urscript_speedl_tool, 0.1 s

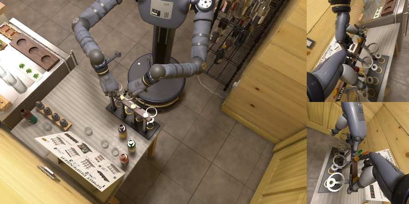R -153 1176 595, 0 100 1, 52 1 -85, 72, tips 15 -12 123, 16 106 124, 6 43 74, -10 40 66, -21 39 60. L -42 1176 592, 0 100 0, 97 0 23, 72, tips 15 12 123, 15 -106 123, 6 -44 74, -10 -40 66, -21 -39 60. Base. Camera 1463, 4 91 42, 100 -4 0

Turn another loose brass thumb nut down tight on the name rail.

speedl(in_tool([0.025, -0.049, 0.002, 0.00, 0.00, 0.00]), a=5) # right
rq_move(63) # right
set_thumb([0.000, 0.000, 0.000]) # right
set_index([0.000, 0.000, 0.000]) # right
set_middle([0.000, 0.000, 0.000]) # right
set_ring([0.000, 0.000, 0.000]) # right
set_little([0.000, 0.000, 0.000]) # right
speedl(in_tool([-0.047, -0.010, -0.001, 0.00, 0.00, 0.00]), a=5) # left
rq_move(64) # left
set_thumb([0.000, 0.000, 0.000]) # left
set_index([0.000, 0.000, 0.000]) # left
set_middle([0.000, 0.000, 0.000]) # left
set_ring([0.000, 0.000, 0.000]) # left
set_little([0.000, 0.000, 0.000]) # left
set_base([0.000, 0.000, 0.00])
